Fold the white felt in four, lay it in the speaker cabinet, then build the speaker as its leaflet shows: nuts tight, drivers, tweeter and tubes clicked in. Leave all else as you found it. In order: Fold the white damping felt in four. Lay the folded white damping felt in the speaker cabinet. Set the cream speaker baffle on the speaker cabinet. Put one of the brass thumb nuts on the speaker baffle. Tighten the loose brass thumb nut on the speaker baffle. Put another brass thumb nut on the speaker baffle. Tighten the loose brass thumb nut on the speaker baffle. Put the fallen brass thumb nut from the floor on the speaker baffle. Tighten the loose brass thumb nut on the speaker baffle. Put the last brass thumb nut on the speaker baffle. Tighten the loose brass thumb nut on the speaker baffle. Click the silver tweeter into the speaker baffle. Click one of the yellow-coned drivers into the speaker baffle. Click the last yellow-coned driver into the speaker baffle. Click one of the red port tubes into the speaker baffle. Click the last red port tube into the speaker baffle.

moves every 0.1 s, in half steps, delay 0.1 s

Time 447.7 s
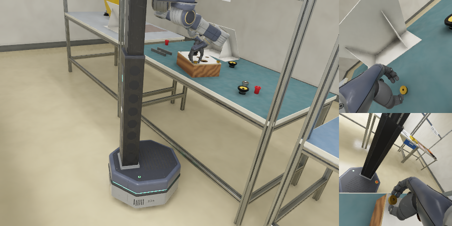C528 R560641706499600500401499489028t515525624i524568626m506568625r490540566l479539559e578582638 L576656824500600500424500435038t515480625i524427626m506427625r490460566l479461559e493576771

Rt500503500i500496500m500498500
Rt500505500i500493500m500495500
Rt500505500
Rt500500499i500493499m500495500
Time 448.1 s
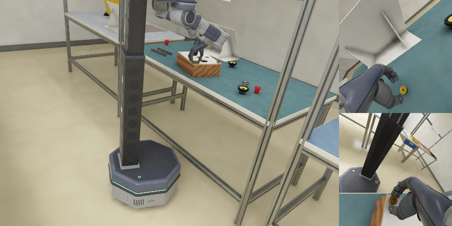C528 R560641706500600500401500490023t515527625i524565626m506566625r490540566l479539559e578583638 L576656824500600500424500435038t515480625i524427626m506427625r490460566l479461559e493576771

Ri500498499m500495500
Rm500495500
Rt501508499i499495499m500499499
Rt502515497i498492498m500497497r500500497l500500498
Ri498491498m500496497
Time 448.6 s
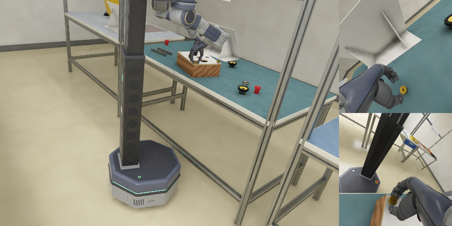C528 R560641706500600500401500490020t515527624i524563626m506562626r490540566l479539559e578583638 L576656824500600500424500435038t515480625i524427626m506427625r490460566l479461559e493576771

Rl501500497
R500498498500498498500r500500497l501501497
hold
R499500496502504500500t502513497i499490497m500494498r500500497l500500498
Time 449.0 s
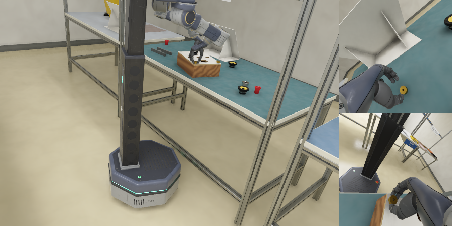C528 R560641706500600499401500489019t514529624i524563626m506562625r490540562l479540556e578582638 L576656824500600500424500435038t515480625i524427626m506427625r490460566l479461559e493576771

R499500496502536500500t502514496i498489496r500500497l500500498e518514464
R499500496500576500500t502512497i498491497m500495498l500500498
R499500496500598500500t502514497i498490497m500494498r500501497l500501498e526540403
R499500496502604500500t503516496m499494497l500501498
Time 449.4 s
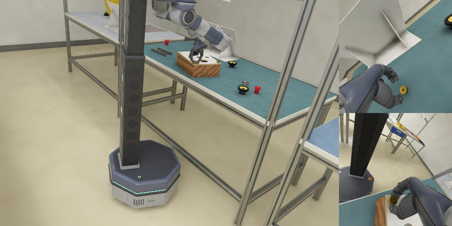C528 R560642706500600499403501526018t514529624i524563626m506562625r491540559l479540553e581586630 L576656824500600500424500435038t515480625i524427626m506427625r490460566l479461559e493576771

R499500496502600500500t503517495i498489496m499493497
R498500498500596500500i498488496r499501499l500501499e502526426
R498500498500594500500
R497500496502590500500t504517495r499501499l500501499
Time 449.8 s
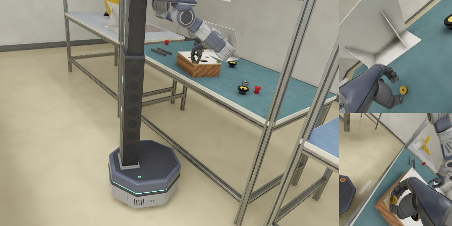C528 R560642706501600499446501584018t514529624i524562626m506561625r490541557l478541551e583593611 L576656824500600500424500435038t515480625i524427626m506427625r490460566l479461559e493576771

R495500497502586502500
R496498499500590502500
R496498499500594500500
R496498499500598498500
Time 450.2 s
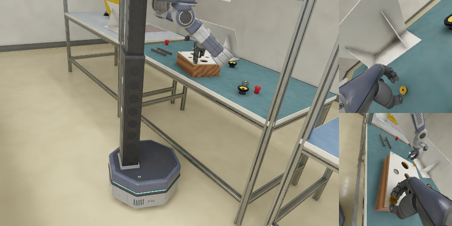C528 R560642706500600499511501599018t514529624i525562626m506561625r490542556l478542551e580600605 L576656824500600500424500435038t515480625i524427626m506427625r490460566l479461559e493576771

R496498501500602500500e456534555
R496500501500604500500
R496500501500604498500
R496498501500604498500e459498593
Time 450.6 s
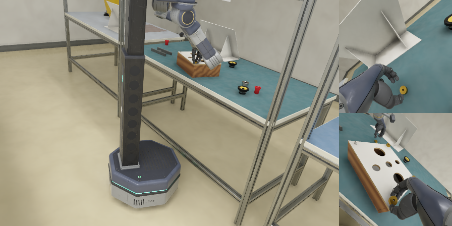C528 R560642706499600500576501565018t513528624i524561626m506561625r490542556l478542551e570608615 L576656824500600500424500435038t515480625i524427626m506427625r490460566l479461559e493576771

R496498501500596498500
R496498501500560498500t507519495i498491497r500501500
hold
hold
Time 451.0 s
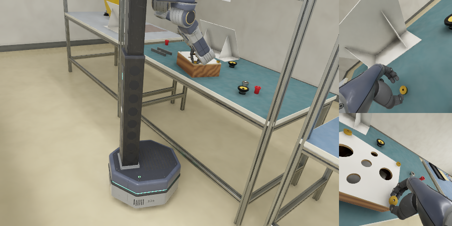C528 R560642706500600500599500514018t512528624i524561626m505561625r490542556l478542551e562608630 L576656824500600500424500435038t515480625i524427626m506427625r490460566l479461559e493576771

hold
Rt503509498i499495499m500497499
R496498503498492500500t499500500i500499500m500501500
R496498503498456500500t499498500i500501500m500502500
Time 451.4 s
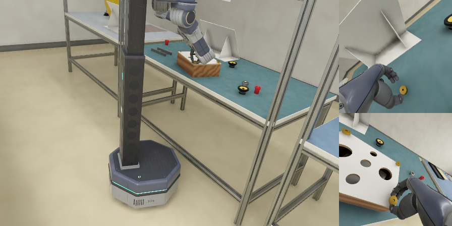C528 R560642706501600500599499515019t513528624i524562626m505561625r490543556l478542551e562608631 L576656824500600500424500435038t515480625i524427626m506427625r490460566l479461559e493576771

R498500500500418500500t500497500i500503500m500503500e538504434
R497500496500400500500t501497500i500504500m500503500
R497500494498396500500i500504500m500503500e543492416
R497500494498396500500
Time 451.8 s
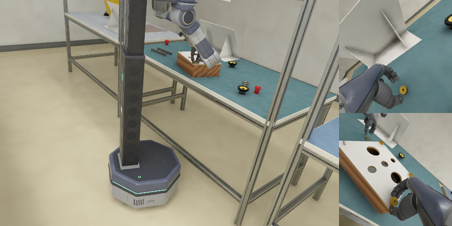C528 R560641707501600500573500568026t512524625i524565626m505565625r490543556l478542551e568608619 L576656824500600500424500435038t515480625i524427626m506427625r490460566l479461559e493576771

R497500496500398502500t501501500i500503500r500498503l500499503e548466440
R498500498500400502500t502502500m501501500r500498506
R502500498500404502500r500500505l501498506
R502498498500408502500r500500503
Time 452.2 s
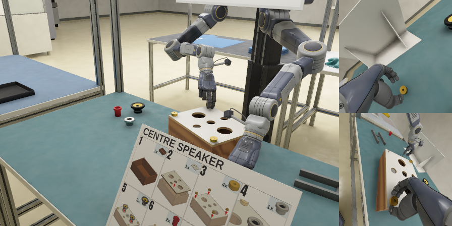C524 R545626560499600500513501401028t514525625i524568626m506567625r490541560l478541553e508585655 L551640441500600500562500579038t515480625i524427626m506427625r490460566l479461559e623560509

R498498502500410498500i500500499m500501500r500500502l500500503
R502498502500408498500r500500502l500500502
R502498502500408498500r500500502
R502498502500406498500r500500502l501499502
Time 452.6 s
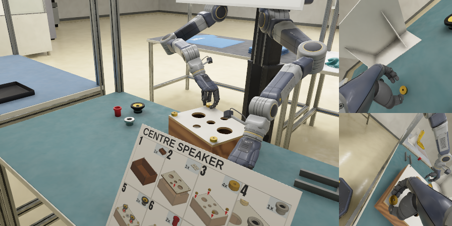C524 R545626560499600500573501431027t514525625i524568625m506568625r490541563l478540558e503576652 L551640441500600500562500579038t515480625i524427626m506427625r490460566l479461559e623560509

R502498502500400500500
R502496502500398500500r500500502
R502498502500398500500r500499501e546454398
R502498502500412498500r500499501
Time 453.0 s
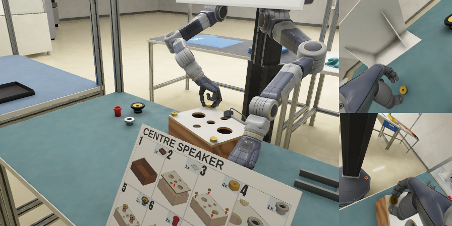C524 R545626560500600500600500499027t514525625i524568625m506568625r490541565l479539559e508571635 L551640441500600500562500579038t515480625i524427626m506427625r490460566l479461559e623560509

R502496502500452500500
hold
hold
hold
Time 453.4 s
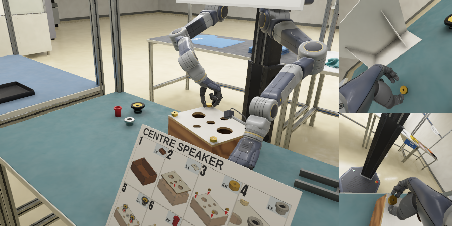C524 R545625560500600500596500529027t514526625i524568625m506568625r490540566l479539559e514565624 L551640441500600500562500579038t515480625i524427626m506427625r490460566l479461559e623560509

hold
Rt501504499i500499500m500498500
Rt501506499i500497500m500495500
Rt500505500
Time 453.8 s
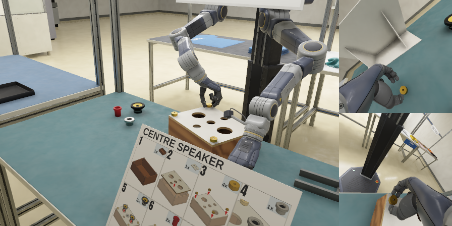C524 R545625560500600500596500529025t515527624i524568625m506567625r490540566l479539559e514565624 L551640441500600500562500579038t515480625i524427626m506427625r490460566l479461559e623560509

Rt500499500i500496500m500495500
Ri500496500m500498500
Rm500501500
Rt501507499i499500500m500498499
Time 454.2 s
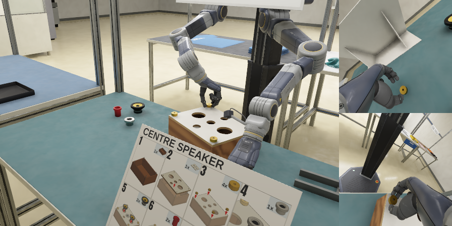C524 R545625560500600500596500529022t515526624i524564625m506563626r490540566l479539559e514565624 L551640441500600500562500579038t515480625i524427626m506427625r490460566l479461559e623560509

Rt501513497i499497499m500495498r500500498l500501498
Rr500500497l501500497
Ri499495498m500494498
R502498504498498500500t502511497i499494498r500500497l501500498
Rr500500497l500500498
